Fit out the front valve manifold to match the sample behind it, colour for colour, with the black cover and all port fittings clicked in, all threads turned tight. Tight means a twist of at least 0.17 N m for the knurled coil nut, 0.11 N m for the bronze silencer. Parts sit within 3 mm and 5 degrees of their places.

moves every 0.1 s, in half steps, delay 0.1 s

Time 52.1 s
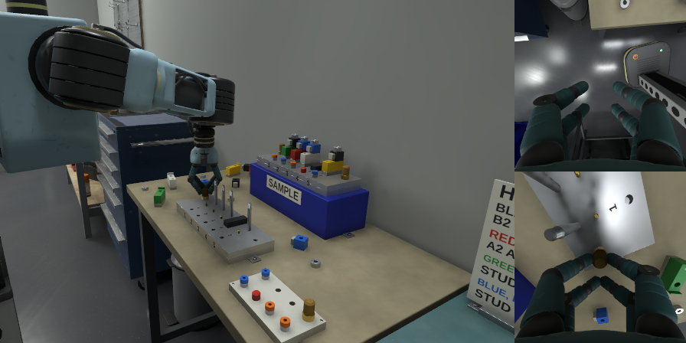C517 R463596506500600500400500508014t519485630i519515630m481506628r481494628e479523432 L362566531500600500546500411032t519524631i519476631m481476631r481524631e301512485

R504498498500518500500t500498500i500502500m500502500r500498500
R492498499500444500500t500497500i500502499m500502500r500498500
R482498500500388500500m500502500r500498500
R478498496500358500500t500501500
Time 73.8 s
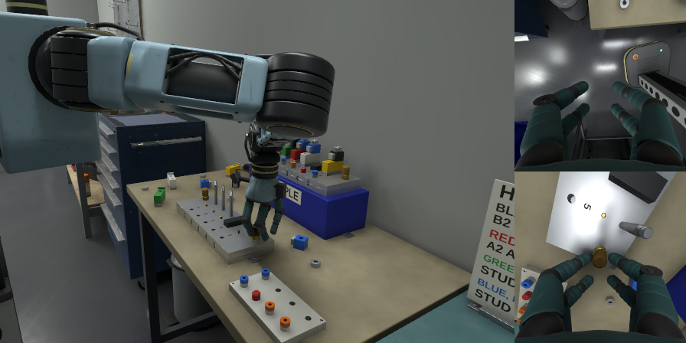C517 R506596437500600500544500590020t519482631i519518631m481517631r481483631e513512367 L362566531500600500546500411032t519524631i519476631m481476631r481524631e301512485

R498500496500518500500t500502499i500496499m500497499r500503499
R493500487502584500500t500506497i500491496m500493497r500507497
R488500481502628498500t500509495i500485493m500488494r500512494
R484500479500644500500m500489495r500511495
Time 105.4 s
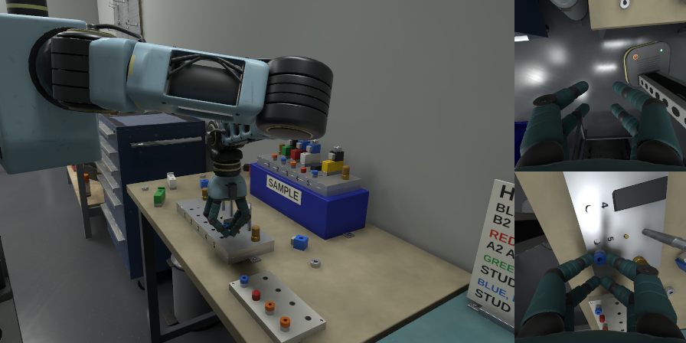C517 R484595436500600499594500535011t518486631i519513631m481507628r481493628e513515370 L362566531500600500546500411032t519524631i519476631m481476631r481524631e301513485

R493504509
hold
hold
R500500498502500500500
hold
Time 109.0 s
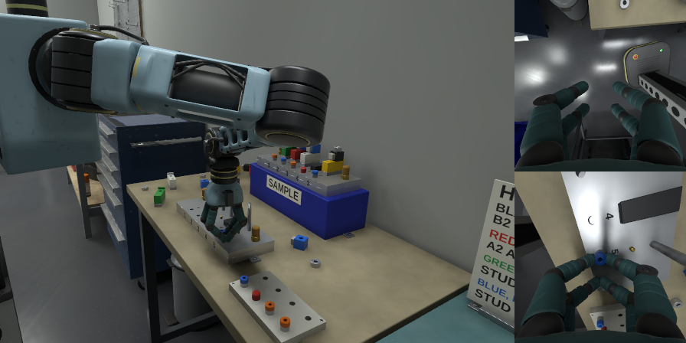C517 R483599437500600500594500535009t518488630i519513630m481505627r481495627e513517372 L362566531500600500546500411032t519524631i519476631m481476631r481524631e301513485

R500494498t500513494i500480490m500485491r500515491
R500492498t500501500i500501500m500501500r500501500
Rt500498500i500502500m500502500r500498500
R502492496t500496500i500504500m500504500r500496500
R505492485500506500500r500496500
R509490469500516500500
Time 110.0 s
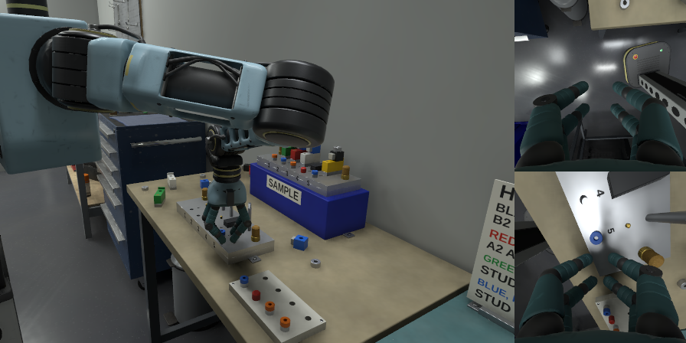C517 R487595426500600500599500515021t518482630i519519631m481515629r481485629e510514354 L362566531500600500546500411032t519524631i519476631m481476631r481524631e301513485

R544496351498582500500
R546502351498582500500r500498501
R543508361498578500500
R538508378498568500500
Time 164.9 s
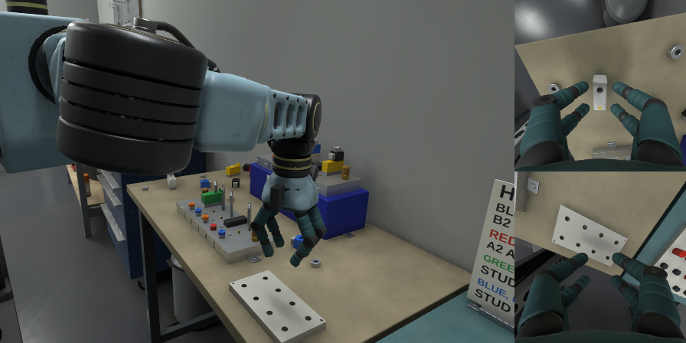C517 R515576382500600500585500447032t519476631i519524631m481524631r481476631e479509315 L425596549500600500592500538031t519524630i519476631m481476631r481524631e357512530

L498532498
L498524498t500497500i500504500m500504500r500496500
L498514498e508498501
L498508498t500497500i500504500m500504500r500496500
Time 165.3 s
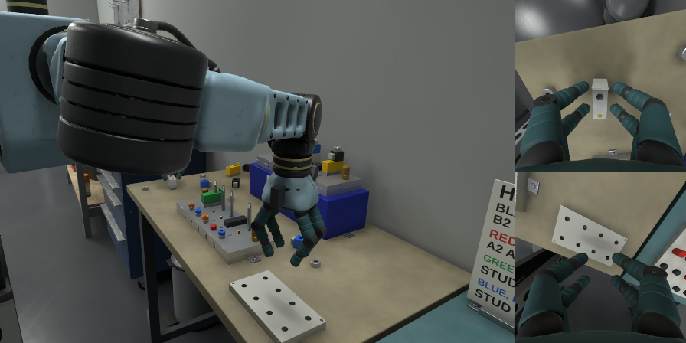C517 R515576382500600500585500447032t519476631i519524631m481524631r481476631e479509315 L425601549500600500592500538028t519523630i519478631m481478631r481522631e358513530

Lt500497500i500504500m500504500r500496500
Lt500497501i500504501m500504501r500496501
Lt500497501
Lt500501500i500501500m500501500r500499500
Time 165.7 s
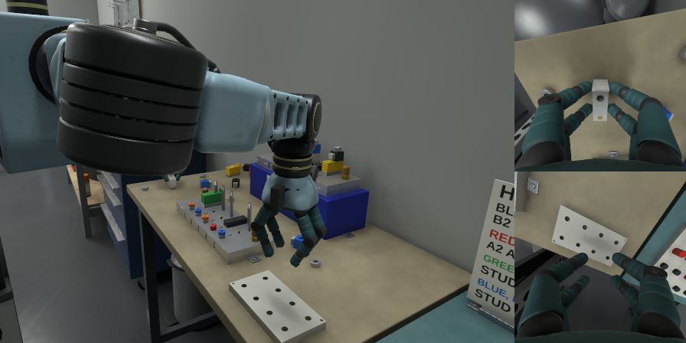C517 R515576382500600500585500447032t519476631i519524631m481524631r481476631e479509315 L425601549500600500592500538020t519519631i519482631m481482632r481518631e359513530

L498498498t500496498i500508496m500509496r500491496
L500496498t500490496i500517493m500517493r500483493
L505490489500504500500t500486495i500521491m500522490r500478490
L514484477500510500500
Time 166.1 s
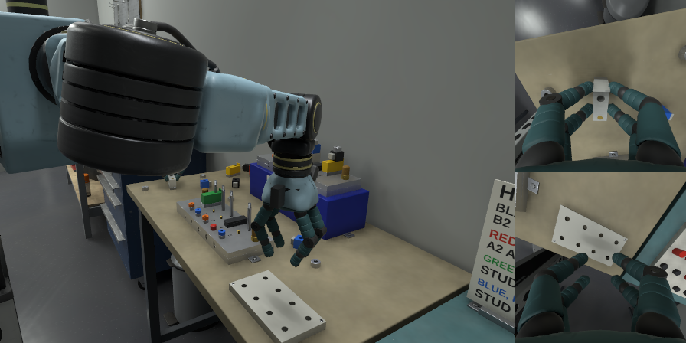C517 R515576382500600500585500447032t519476631i519524631m481524631r481476631e479509315 L426601548500600500593500538016t519518630i519485630m481484631r481517631e359513530

L530472455500522500500
L546460433500534500500
L563446409500546500500
L576438392500554500500
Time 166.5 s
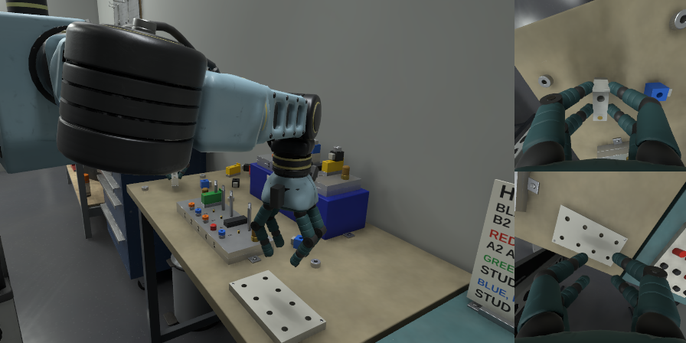C517 R515576382500600500585500447032t519476631i519524631m481524631r481476631e479509315 L431596541500600500597500525016t519517630i519485630m481484631r481516631e360512530

L581434382500558500500
L583432379500560500500e580474496
L583432379500560500500
L583430381500560500500
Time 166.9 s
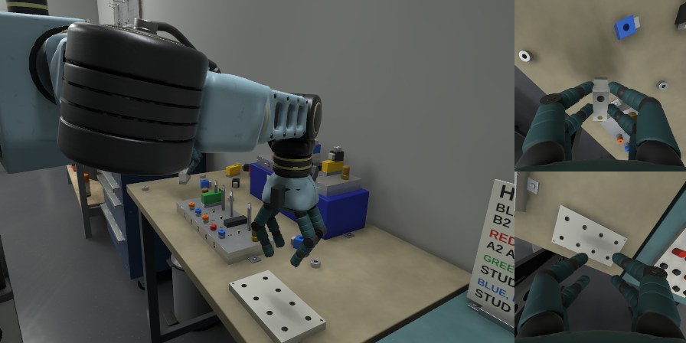C517 R515576382500600500585500447032t519476631i519524631m481524631r481476631e479509315 L445585522500600501600500491016t519517630i519485630m481484631r481516631e371509531

L583434383498560500500
L583440383498560500500
L585450385498560500500
L585462385500560500500
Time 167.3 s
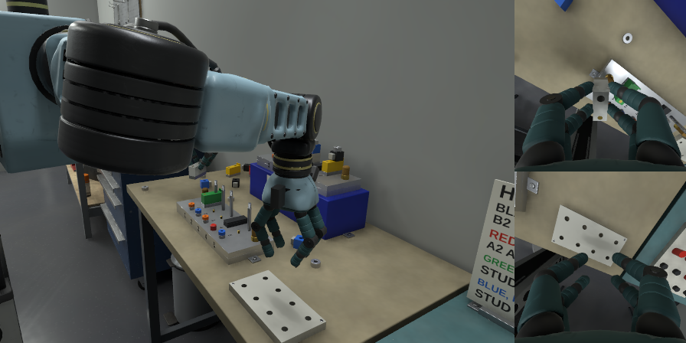C517 R515576382500600500585500447032t519476631i519524631m481524631r481476631e479509315 L462574500499600500588501453016t519517630i519485630m481484631r481516631e392504526

L585478385500560498500
L583492387500558498500
L574506398498554498500
L566512413498548498500
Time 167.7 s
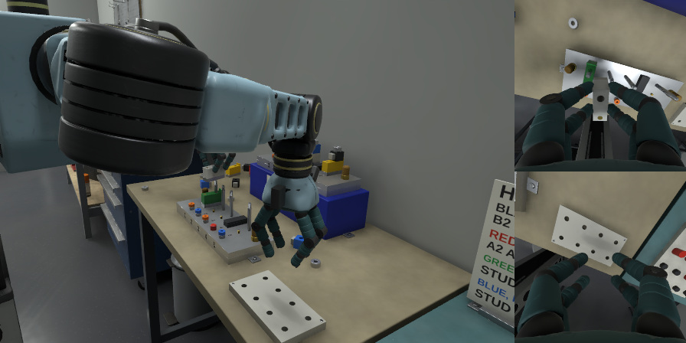C517 R515576381500600500585500447032t519476631i519524631m481524631r481476631e479509315 L477572481499600501568501426016t519517630i519485630m481484631r481516631e410505515

L548514435498536498500
L532512457500524498500
L516508478
hold
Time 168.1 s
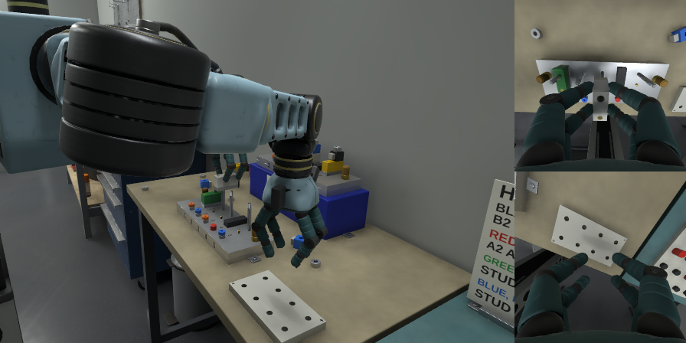C517 R515576381500600500585500447032t519476631i519524631m481524631r481476631e479509315 L484574472499600500554501416016t519517630i519485630m481484631r481516631e417507507

hold
L496498500500500498500
L496498500
hold
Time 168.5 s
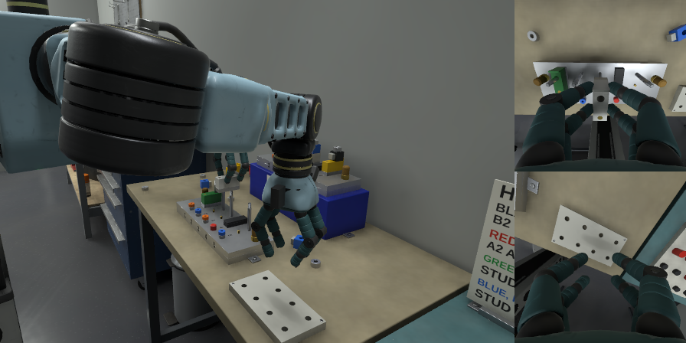C517 R515576382500600500585500447032t519476631i519524631m481524631r481476631e479509315 L484574471500600500553500415016t519517630i519485630m481484631r481516631e417507507

hold
L496500502498498500500
L496502504498496500500
L496506504
L496508502
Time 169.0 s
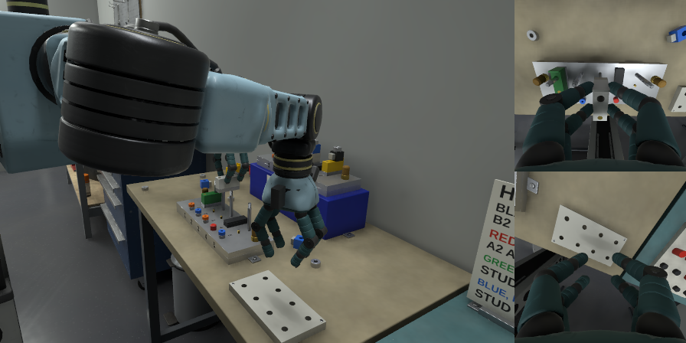C517 R515576382500600500585500447032t519476631i519524631m481524631r481476631e479509315 L484575472500600500555500416016t519517630i519485630m481484631r481516631e417507507

L496508500
L498506498
L498504498
hold
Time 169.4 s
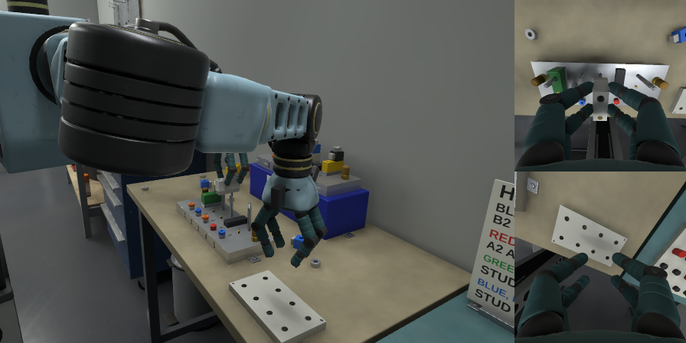C517 R515576382500600500585500447032t519476631i519524631m481524631r481476631e479509315 L484576472500600499555500416016t519517630i519485630m481484631r481516631e417508507

hold
hold
L496502500
L496508500
L496520500
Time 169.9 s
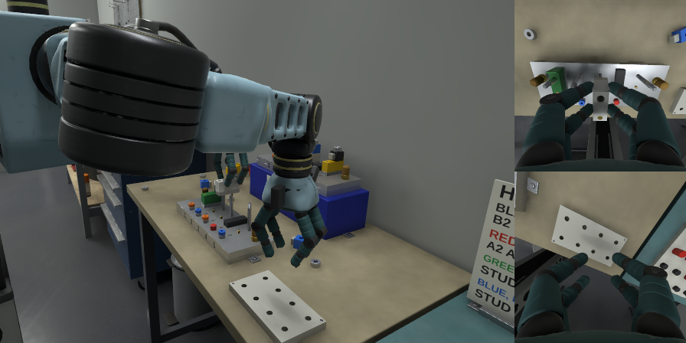C517 R515576382500600500585500447032t519476631i519524631m481524631r481476631e479509315 L484577472500600499555500416016t519517630i519485630m481484631r481516631e417508507

L498532500
L498544500
L496554500
L496556500
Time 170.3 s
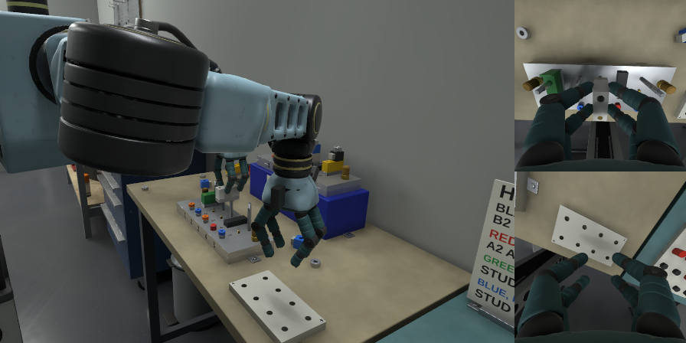C517 R515576382500600500585500447032t519476631i519524631m481524631r481476631e479509315 L484584472499600499555500416016t519517630i519485630m481484631r481516631e418512506

L496554500
L498542500
L498532500
L498522500
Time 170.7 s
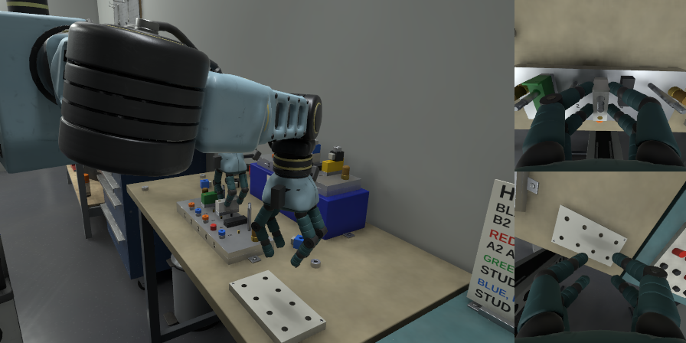C517 R515576382500600500585500447032t519476631i519524631m481524631r481476631e479509315 L484592472499600499555500416016t519517630i519485630m481484631r481516631e418516505

L496518500
hold
hold
hold
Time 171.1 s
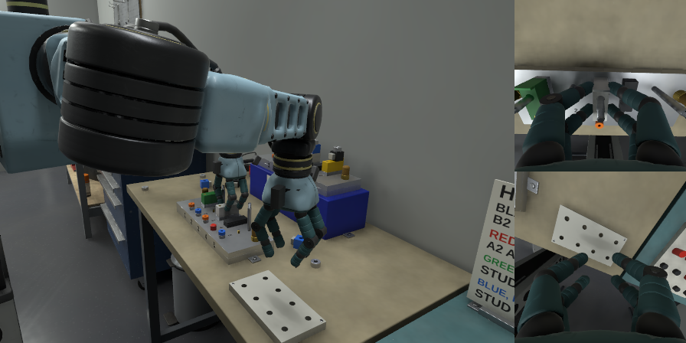C517 R515576382500600500585500447032t519476631i519524631m481524631r481476631e479509315 L484594472500600499555500416018t519518630i519484630m481483631r481517631e418517505

Lt500491496i500514494m500516493r500484493
L498498500t500497499i500505498m500505498r500494498
Lt500501500i500499500m500499500r500501500
L498496500t500503500i500497500m500497500r500503500
L498488500
L496474500e504480502
L492452503t500499500i500498500m500498500r500501500
L487432507t500503500i500495500m500496500r500504500
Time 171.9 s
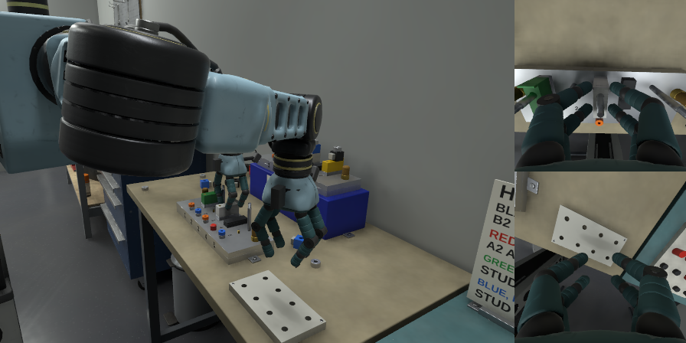C517 R515576382500600500585500447032t519476631i519524631m481524631r481476631e479509315 L484590472500600500555500416023t519520630i519481630m481480631r481520631e418514506

L468416519t500503501m500496500
L445414534t500503501
L415428553i500498501
L390448569
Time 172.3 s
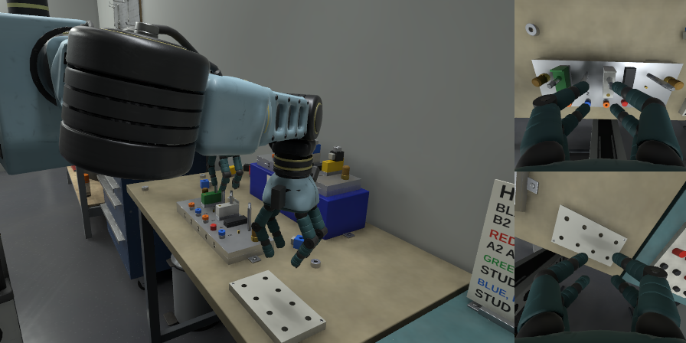C517 R515576381500600500585500447032t519476631i519524631m481524631r481476631e479509315 L477577477501600500555499416030t519523631i519477631m481477631r481523631e411506514

L373472581
L366488586
L364500588
L362504586
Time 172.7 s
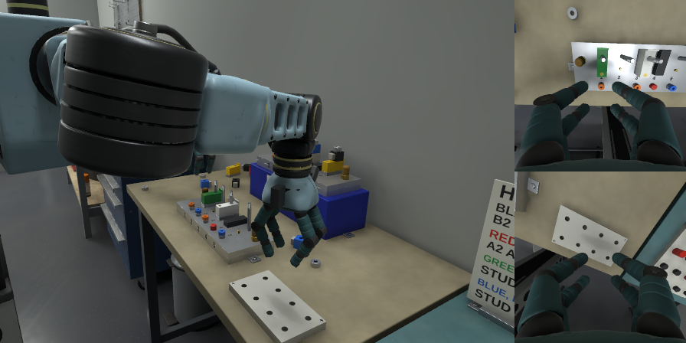C517 R515576382500600500585500447032t519476631i519524631m481524631r481476631e479509315 L455574491501600500555499416031t519524631i519476631m481477631r481523631e389503527

L362506586
L362506586e343500517
L362508588e339502502
L364508586
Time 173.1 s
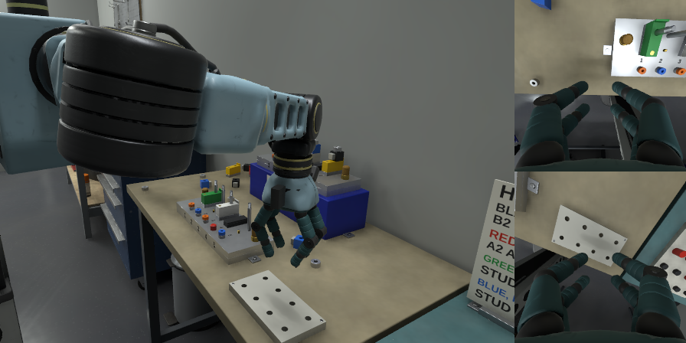C517 R515576382500600500585500447032t519476631i519524631m481524631r481476631e479509315 L433575505501600499555499416031t519524631i519476631m481476631r481523631e362504531

L373508579502500502500
L388508569
L415506553
L441504536
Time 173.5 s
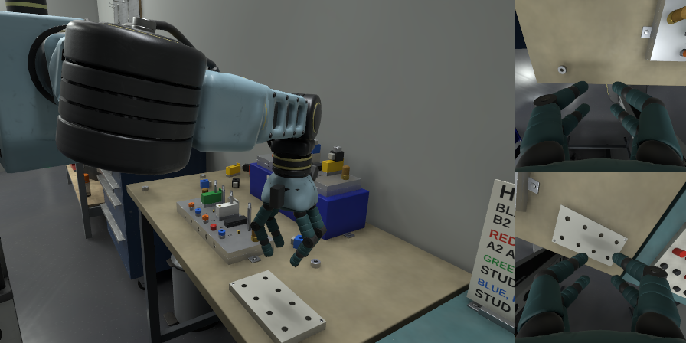C517 R515576382500600500585500447032t519476631i519524631m481524631r481476631e479509315 L414576517501600500555499416031t519524631i519476631m481476631r481523631e339506525

L468502519
hold
hold
hold
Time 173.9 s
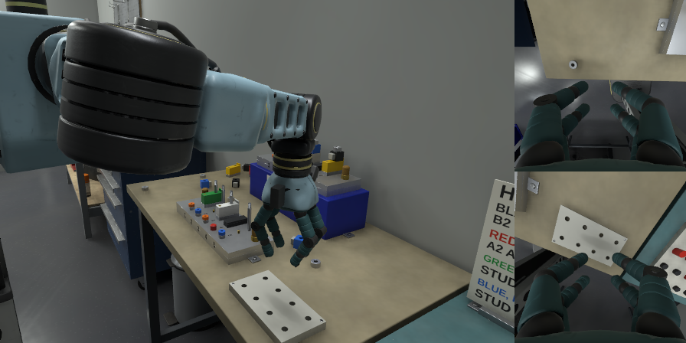C517 R515576382500600500585500447032t519476631i519524631m481524631r481476631e479509315 L410576520500600500555500416031t519524631i519476631m481476631r481523631e335506523

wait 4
L500500498
hold
hold
hold
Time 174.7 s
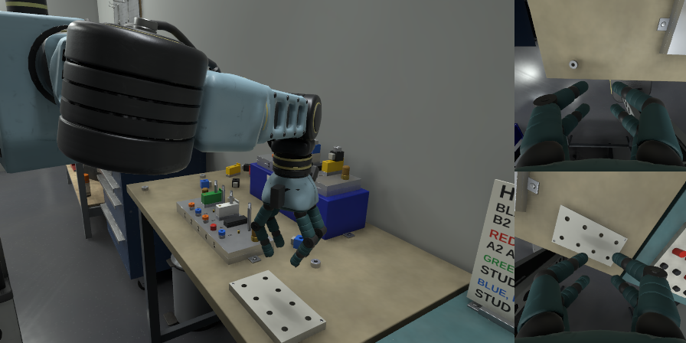C517 R515576382500600500585500447032t519476631i519524631m481524631r481476631e479509315 L410576519500600500555500416031t519524631i519476631m481476631r481523631e335506524

B500500499
B501502492
B504505480
B507509465
B510513452
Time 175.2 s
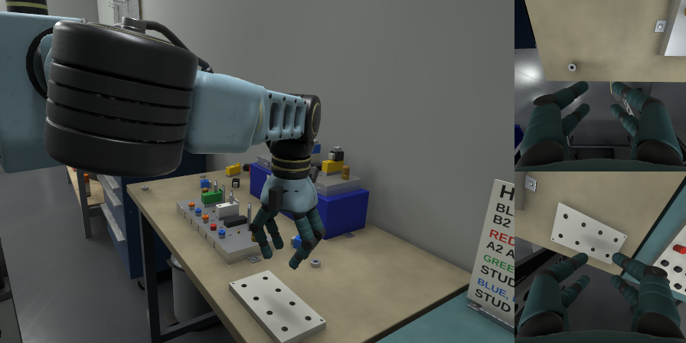C517 R514576378500600500583500444032t519476631i519524631m481524631r481476631e474509313 L414576520500600501551500414031t519524631i519476631m481476631r481523631e341506529

B512516441
B513517433
B514518428
B515519427
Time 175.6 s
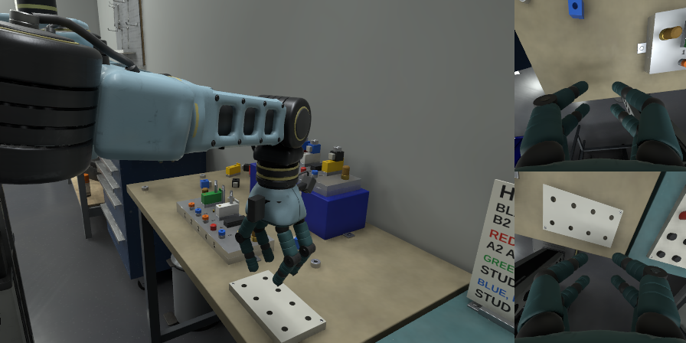C517 R506576366500600500571500430032t519476631i519524631m481524631r481476631e454509308 L434576523500600500535500406031t519524631i519476631m481476631r481523631e366506546

L498498498 B515519428
B513517433
B511515441
B510513451
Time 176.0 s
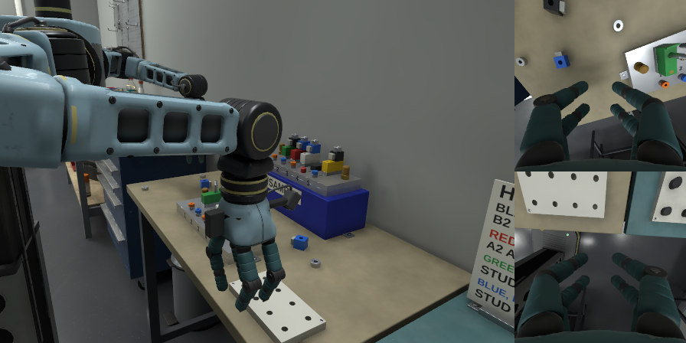C517 R495576353500600500555500417032t519476631i519524631m481524631r481476631e432509307 L457576522500600500515500401031t519524631i519476631m481476631r481523631e393506558

B507509463
B504505478
hold
hold
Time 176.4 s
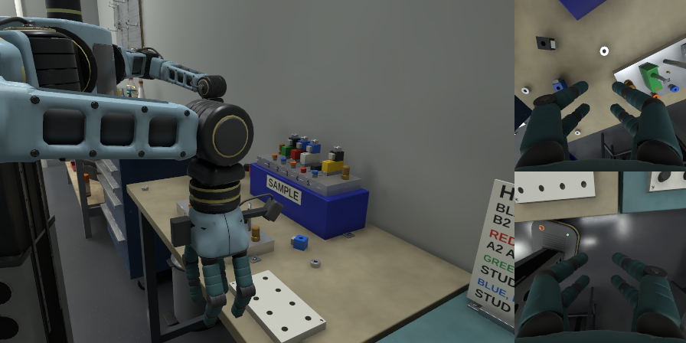C517 R489576348500600500547500412032t519476631i519524631m481524631r481476631e424509308 L467576519500600500505500400031t519524631i519476631m481476631r481523631e404506560

hold
hold
hold
L501502510500496500500
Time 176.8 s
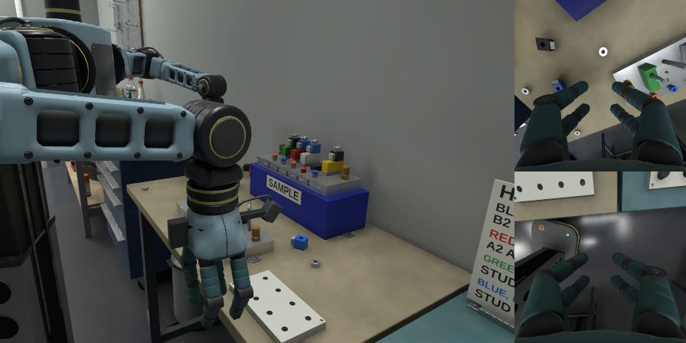C517 R489576347500600500547500412032t519476631i519524631m481524631r481476631e425509308 L467576519500600500506500400031t519524631i519476631m481476631r481523631e404506560

L502506524500492500500
L507512548500484500500
L511518571500476500500
L516526599500468500500
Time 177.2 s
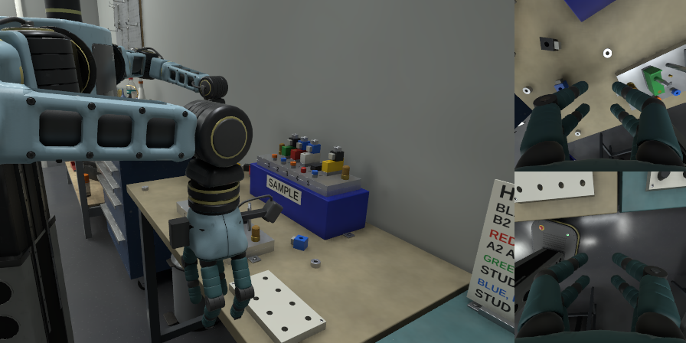C517 R489576347500600500547500412032t519476631i519524631m481524631r481476631e425509308 L468577524500600500511500401031t519524631i519476631m481476631r481523631e402507560

L520532619500462500500
L523536630500458500500
L525536636502456500500
L526536638502454498500
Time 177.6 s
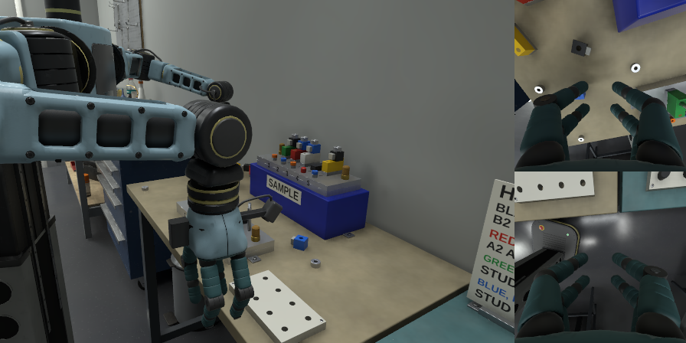C517 R489576348500600500547500412032t519476631i519524631m481524631r481476631e425509308 L471582541499600499530499405031t519524631i519476631m481476631r481523631e400508561

L526534638502454498500
L525534636502454498500
L525534634504456500500
L524532622504460500500e556504495
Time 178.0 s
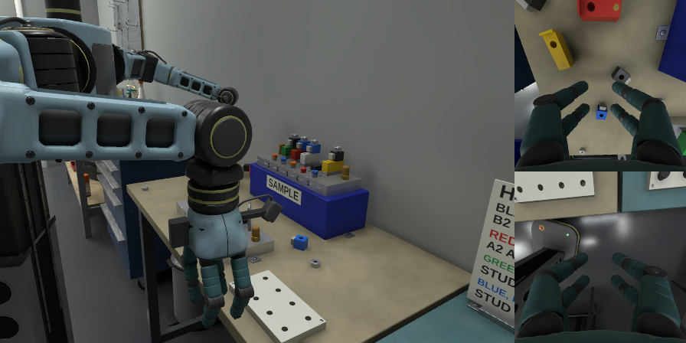C517 R489576348500600500547500412032t519476631i519524631m481524631r481476631e425509308 L476589567500600498557499418031t519524631i519476631m481476631r481523631e405509560

L520528605504466500500e558504492
L516518577504474498500
L511510551504482498500
L507504527
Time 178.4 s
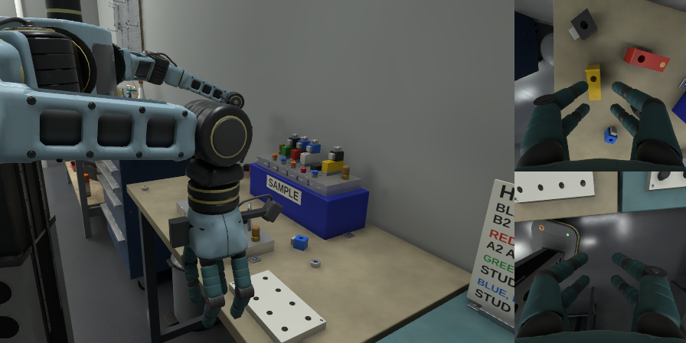C517 R489576348500600500547500412032t519476631i519524631m481524631r481476631e424509308 L479594584499600499572500430031t519524631i519476631m481476631r481523631e413510559

hold
hold
hold
L498498498500500500500
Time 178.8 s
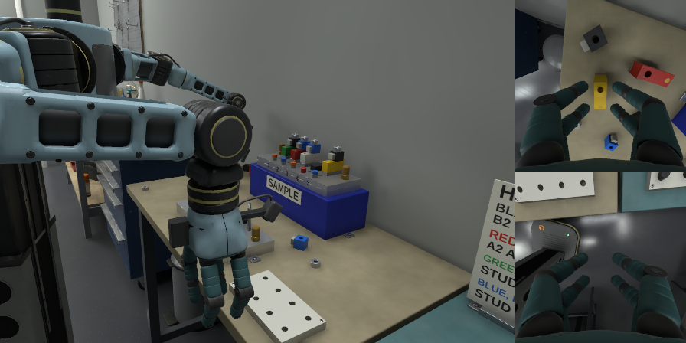C517 R489576348500600500547500412032t519476631i519524631m481524631r481476631e424509308 L480594586500600500573500432031t519524631i519476631m481476631r481523631e414510559

hold
L498502498
L498510498
L496520498
L496530498
L498532498
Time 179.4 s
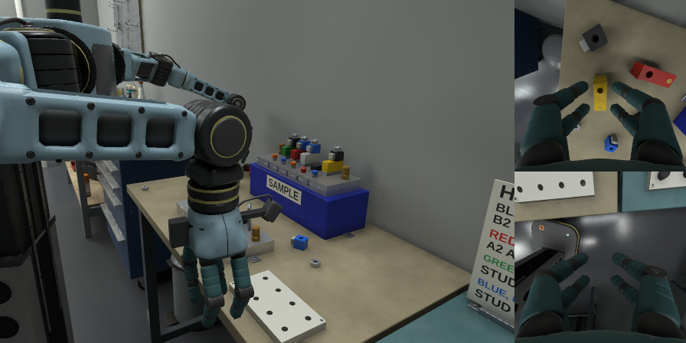C517 R489576348500600500547500412032t519476631i519524631m481524631r481476631e425509308 L480596586500600500573500432031t519524631i519476631m481476631r481523631e415511559

L498528498
L498518500t500495500i500506499m500504500r500496500
L498510500
L500504498t500495500i500505500m500504500r500496500
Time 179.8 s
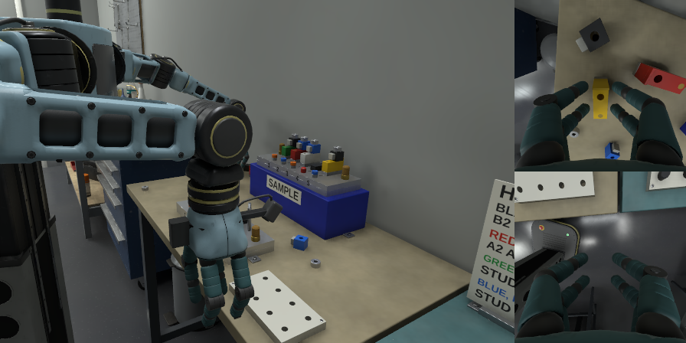C517 R489576348500600500547500412032t519476631i519524631m481524631r481476631e425509308 L480601586500600500573500432026t519521631i519478631m481478631r481522631e417513558

Lt500496500i500504500m500504500r500496500
L498500498t500499500i500501500m500502500r500499500
Lt500495498i500508497m500508498r500493498
L498498498t500490496i500517493m500515494r500485494
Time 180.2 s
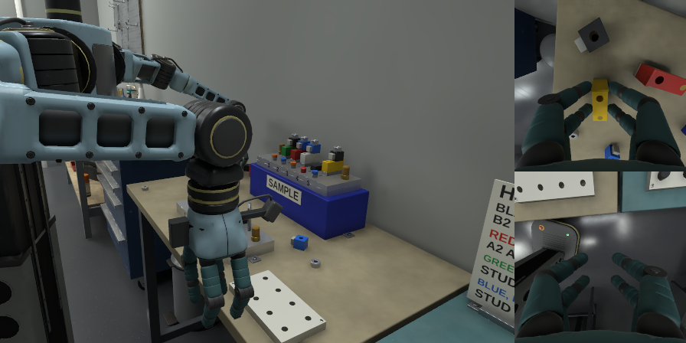C517 R489576348500600500547500412032t519476631i519524631m481524631r481476631e425509308 L480602586500600500573500432017t519517630i519483630m481483630r481517630e417513558

L498496498t500486494i500522490m500521491r500479491
L499488492i500521491m500519492
L500478480500502500500
L504460455m500519492
L507438423500504500500r500481492
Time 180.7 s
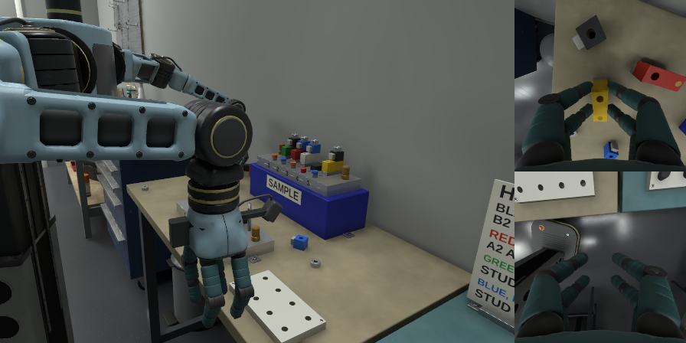C517 R489576348500600500547500412032t519476631i519524631m481524631r481476631e424509308 L480599583500600500573500432016t519516630i519483630m481484630r481516630e415511559

L511414390500506500500
L515394364500508500500
L517388348498508500500
L517394342498508500500
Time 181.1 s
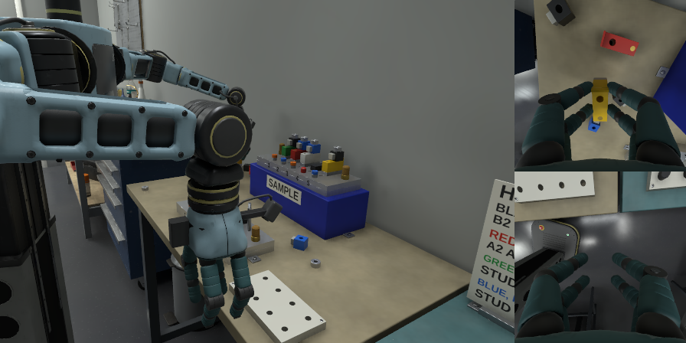C517 R489576348500600500547500412032t519476631i519524631m481524631r481476631e425509308 L482585566500600501571500429016t519516630i519483630m481484630r481516630e410508560

L516416340498508502500e525474493
L516442340498510502500
L516466340498510502500
L516482338498510502500
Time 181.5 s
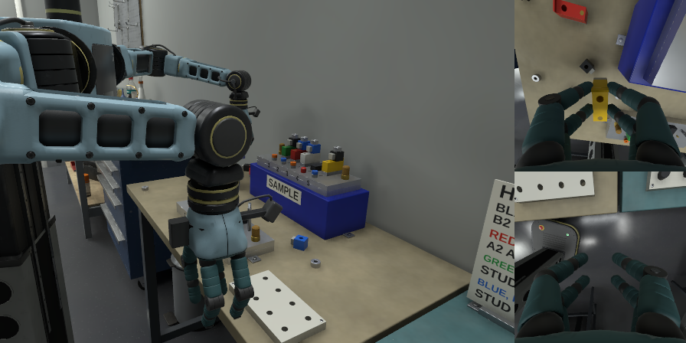C517 R489576348500600500547500412032t519476631i519524631m481524631r481476631e425509308 L486572536500600501566500425016t519516630i519483630m481484630r481516630e414504559

L516492338498508500500
L514496338498508500500
L514500338498508500500e600488454
L516500338498510500500e605488443
